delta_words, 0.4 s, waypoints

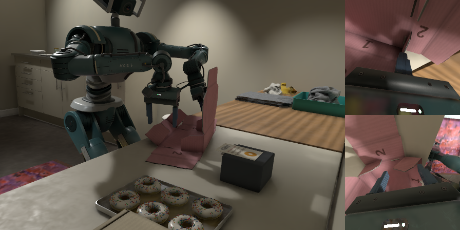R -21 261 939, 5 98 17, -96 0 28, 78. L 155 282 1146, 33 92 -22, 29 12 95, 0. Base. Camera 1157, 1 24 97, 100 -5 0

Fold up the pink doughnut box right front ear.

R right 23 down 9 near 8 tipaway 0 L right 1 down 6 away 1 tipaway 0 B500500500
